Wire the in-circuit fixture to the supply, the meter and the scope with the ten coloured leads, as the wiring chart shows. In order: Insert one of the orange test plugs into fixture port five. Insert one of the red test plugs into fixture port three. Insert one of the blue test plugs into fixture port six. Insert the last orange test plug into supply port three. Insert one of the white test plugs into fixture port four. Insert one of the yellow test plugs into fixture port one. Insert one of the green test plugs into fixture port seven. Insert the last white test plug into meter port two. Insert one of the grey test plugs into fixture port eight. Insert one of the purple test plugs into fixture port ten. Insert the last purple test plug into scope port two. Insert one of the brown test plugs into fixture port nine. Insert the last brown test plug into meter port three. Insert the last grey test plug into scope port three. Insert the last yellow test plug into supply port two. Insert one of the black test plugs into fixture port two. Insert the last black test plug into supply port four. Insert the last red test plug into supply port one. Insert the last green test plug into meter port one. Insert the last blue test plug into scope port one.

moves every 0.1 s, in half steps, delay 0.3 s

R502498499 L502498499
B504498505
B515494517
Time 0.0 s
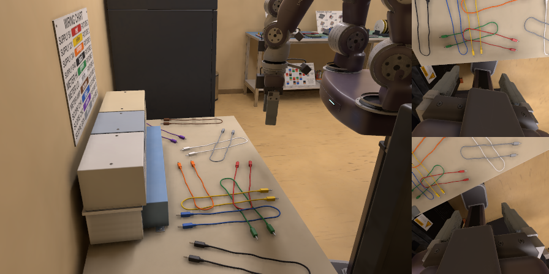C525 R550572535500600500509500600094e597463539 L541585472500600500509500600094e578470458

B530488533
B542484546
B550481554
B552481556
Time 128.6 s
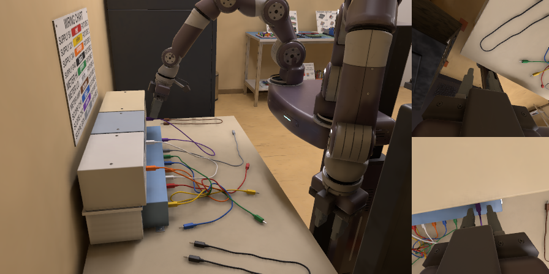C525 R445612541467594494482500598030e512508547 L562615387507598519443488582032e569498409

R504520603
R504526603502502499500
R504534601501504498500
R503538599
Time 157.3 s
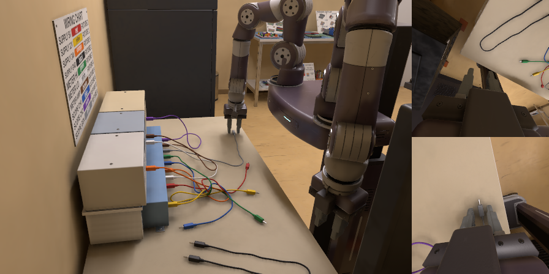C525 R526650586499598518600499507030e536525570 L562615388507598519443488582032e569498408

hold
R500502500500500500470
hold
hold
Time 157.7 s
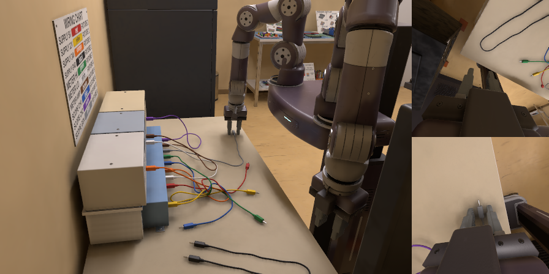C525 R526651586499598518600500507030e536526570 L562615388507598519443488582032e569498408

R499502502
hold
hold
R499494502
R499482502
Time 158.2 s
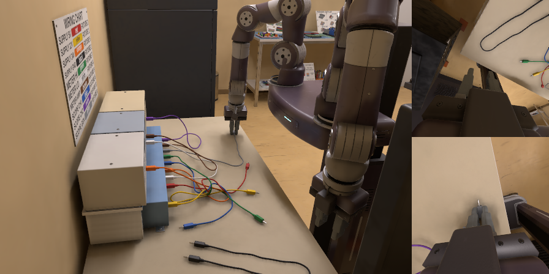C525 R526651586499598518600499507011e535526570 L562615387507598519443488582032e569498408

R500464500
R496450499499496496500
R488438493498488492500
R476428488497478490500
R462428482497468488500e450428493 Le501500502
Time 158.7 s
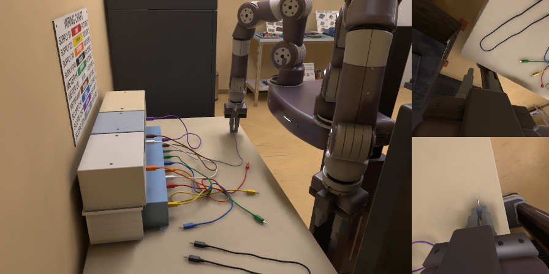C525 R526645586499598518600500507011e535518570 L562615388507598519443488582032e569498408

R452432476496460485500
R452440476494458487500
R457452479493464490500
R459454480493466491500e477458484 Le501500502
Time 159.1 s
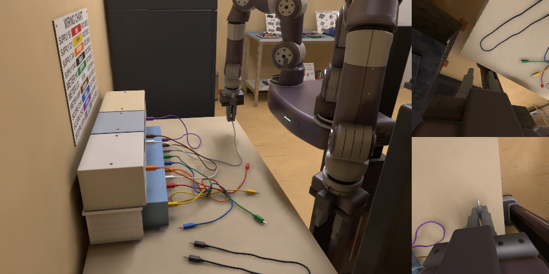C525 R520629583503599517596493526011e525502569 L562615388507598519443488582032e569498408

R461456480496464493500
R459452478495462495500
R458450477492460494500
R448450471490456494500
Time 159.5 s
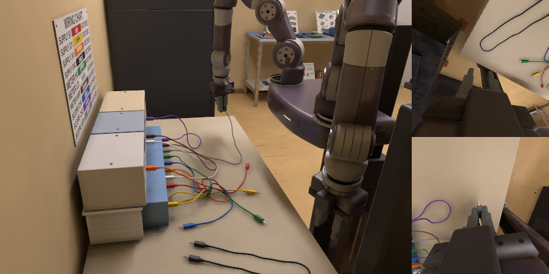C525 R510618579506599514585487552011e519492565 L562615388507598519443488582032e569498408

R434454465489450497500
R422464460489444499500
R411484457488440503500
R405504456490440507500
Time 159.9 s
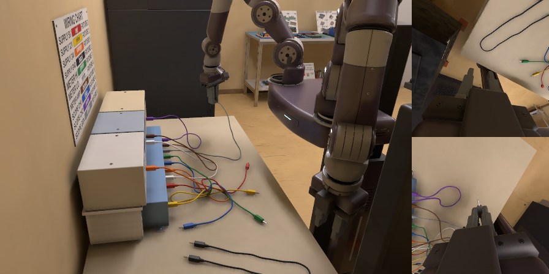C525 R499608573506599511564488576011e523487560 L562615388507598519443488582032e569498408

R399516458491440513500
R396522457492440515500
R401526459492446517500
R411526463494456516500
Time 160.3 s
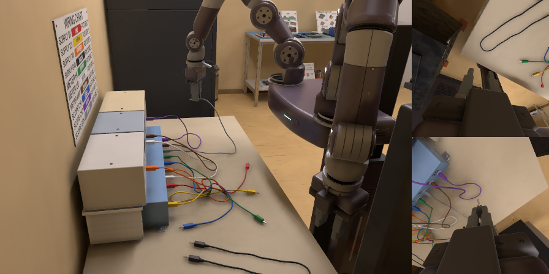C525 R480605564500600506525495597011e517491556 L562615388507598519443488582032e569498408

R419528471496468516500
R431528478497480513500
R449522487498490509500
R463514494500496506500
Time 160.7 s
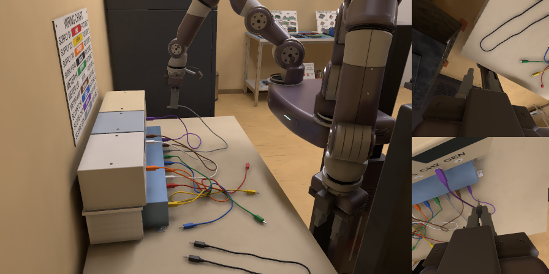C525 R459611555489599499489500599011e507501553 L562615388507598519443488582032e569498408

R478508496
R489502499
hold
hold
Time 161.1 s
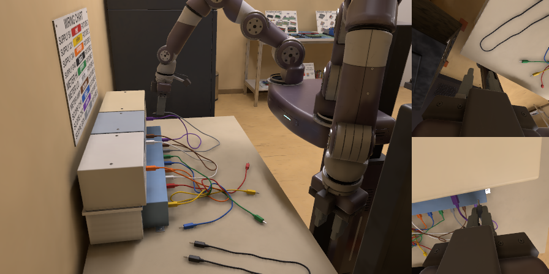C525 R448616553484599497483500598011e503506552 L562615388507598519443488582032e569498408

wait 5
R502498499
hold
R502498501
hold
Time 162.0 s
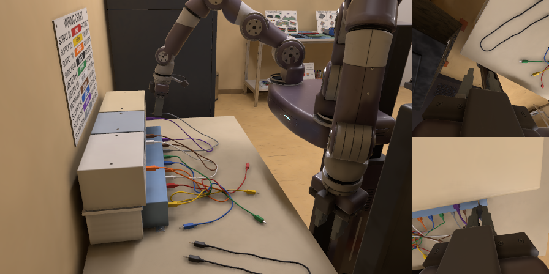C525 R447616553483599497483500598011e502507552 L562615388507598519443488582032e569498408

hold
R498498501499500502500
R491498498497498505500
R487500497
R487500497
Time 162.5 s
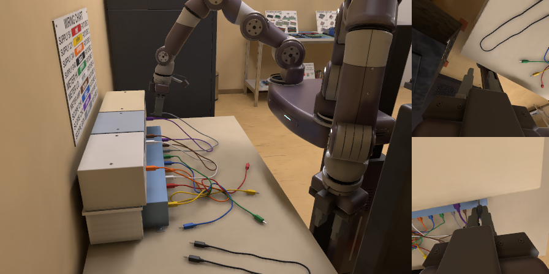C525 R447616552483598497483500598011e502506552 L562615388507598519443488582032e569498408

R487498497
R487498499
R487498499
R485498498
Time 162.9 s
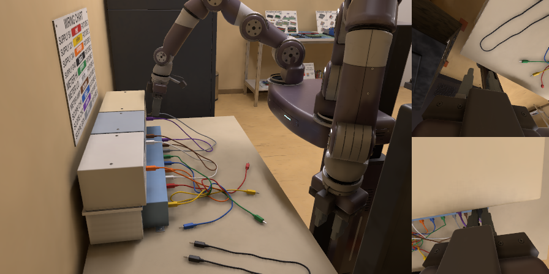C525 R444616552481598496482500598011e502508552 L562615388507598519443488582032e569498408

R481496497
R477496498
R479496498
R477498498
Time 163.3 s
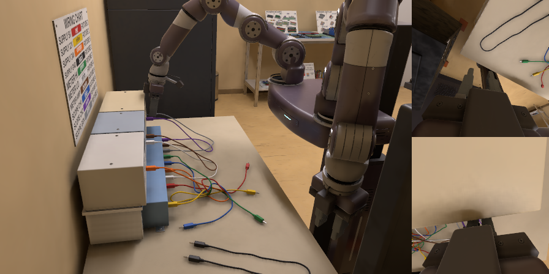C525 R442616551482598496482500598011e500510552 L562615388507598519443488582032e569498408

hold
hold
R494496500
R501496502
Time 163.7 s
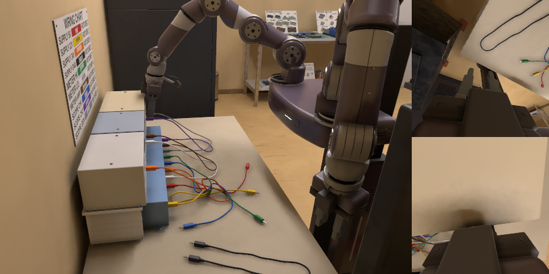C525 R440616551483599496482500598011e499512552 L563615388507598519443488582032e569498408

R502496501
hold
hold
R502498501499500502519
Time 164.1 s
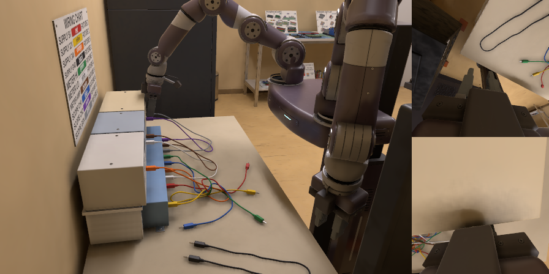C525 R440616551482598496482500598011e500511552 L562615388507598519443488582032e569498408

R504498501
R504500501
hold
hold
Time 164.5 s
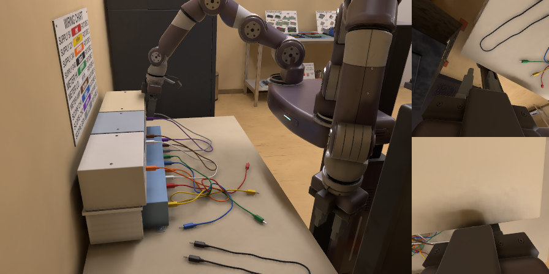C525 R440616551481598496482501598030e500510552 L562615388507598519443488582032e569498408

hold
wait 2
R507492502
R513486503
R527480501502494499500
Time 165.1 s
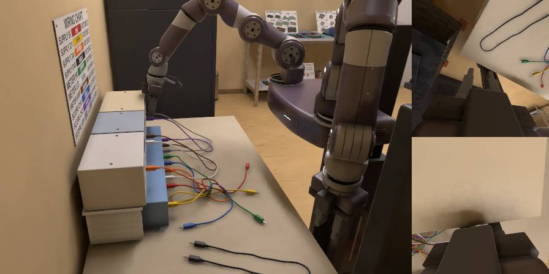C525 R440616551481598496482501598030e500510552 L562615388507598519443488582032e569498408

R541476499503486497500
R559476489505472495500
R576482481509458493500
R592492472510444491500
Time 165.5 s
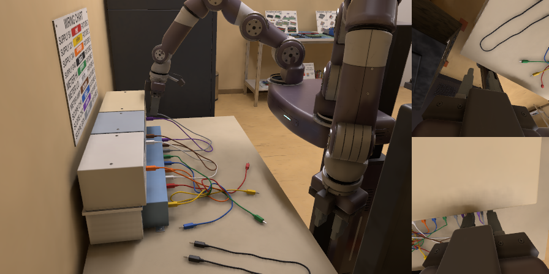C525 R446613551482598496477499597030e503505552 L562615388507598519443488582032e569498408

R600500465511432488500
R604504462509426487500
R607506459506422486500
R602506455504422486500
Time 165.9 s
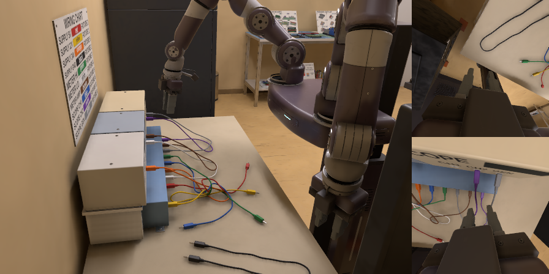C525 R464611545489599497441495580030e510497548 L562615388507598519443488582032e569498408

R596510450504424486500
R588516438502424485500
R579520428498422484500
R569522420496424485500
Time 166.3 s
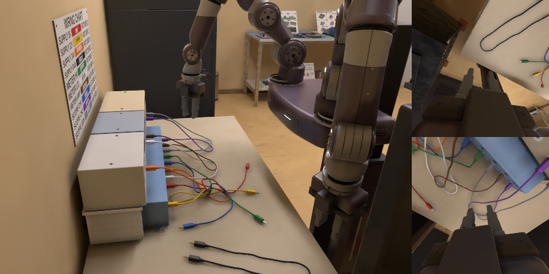C525 R485612535499600499406500535030e516492541 L562615388507598519443488582032e569498408

R565526415494424485500
R563526414492424486500
R562526412489424484500
R562526410485424483500
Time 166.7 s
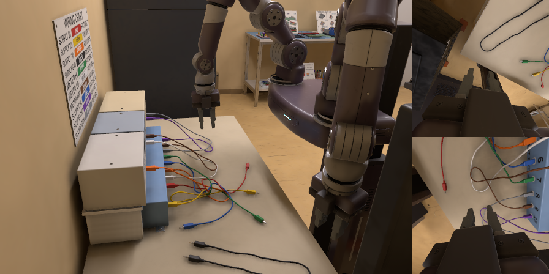C525 R501617518510599500403510479030e517495528 L562615387507598519443488582032e569498408

R562528412483424484500
R562526412481426485500
R562526412481426483500
R560526412479428483500
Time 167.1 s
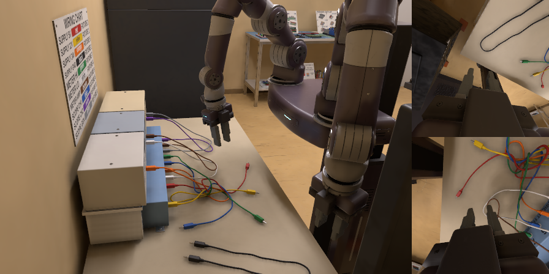C525 R514623499521598502432516429030e519502512 L562615387507598519443488582032e569498408

R559528415477432484500
R552532427477442486500
R542538442480452489500
R526540461485468492500
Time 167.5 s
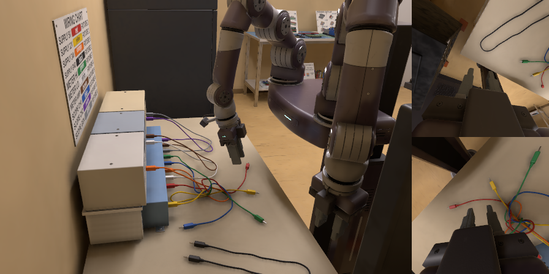C525 R526629480532595503480510403030e524510498 L562615387507598519443488582032e569498408

R516538477490484494500
R508530492495494497500
R504520499
R502510501498500501500
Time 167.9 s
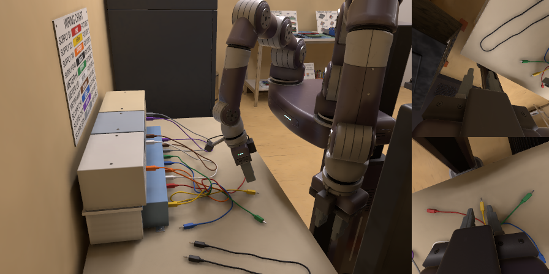C525 R532638470537593503506501400030e526520490 L562615387507598519443488582032e569498408

hold
hold
R500498500
hold
